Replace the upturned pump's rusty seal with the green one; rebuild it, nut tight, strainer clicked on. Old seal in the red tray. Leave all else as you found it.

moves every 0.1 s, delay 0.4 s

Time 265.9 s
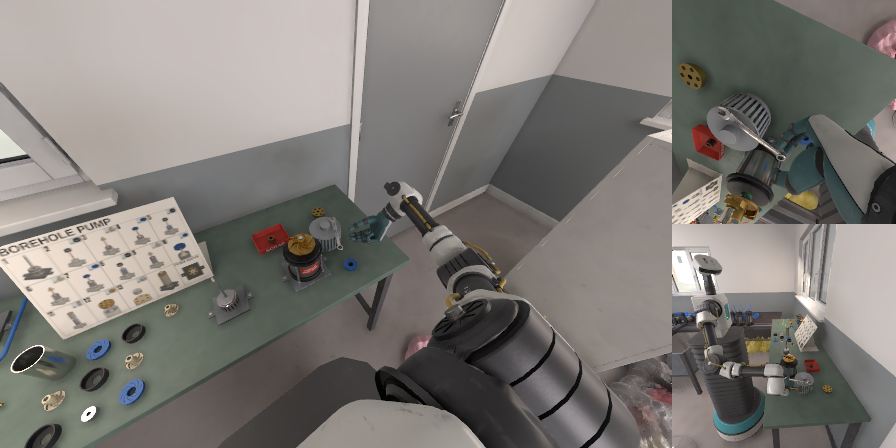C546 R518651384404518478517598510030t515524624i524569625m506569626r490540566l478539559e571606310 E465545

Rt500473497i494523496m501485460
Ri495512496m501496477
Rt500493498m500498491
Rm500500495
hold
hold
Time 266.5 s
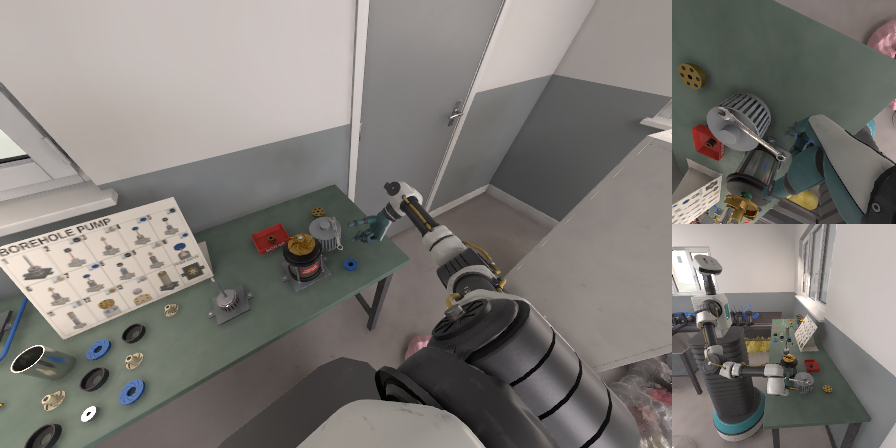C546 R518651384404518478517598510063t515495625i518601626m506544586r490540566l478539559e571606310 E465545

hold
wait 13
R497502508502502495500t500510501i500484500
R494507518503503488500t500511501i500482497
R490509527504505481500t500513500i500484492
R486510531504506475500t500510496i501486484
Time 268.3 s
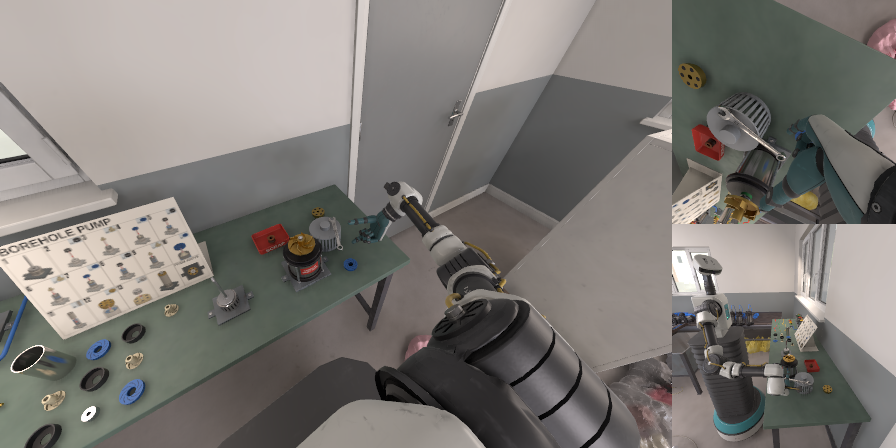C546 R518651384404518478517598510072t515488623i515605623m506544574r490540566l478539559e571606310 E465545

R482503529505506470500t500511489i501489487
R479495522507506467500t500512484i501490493
R478487513507505466500t501510486i501491498
R478485505505504465500t501512492i501495500
R478483498502502464500t501511497i500495500
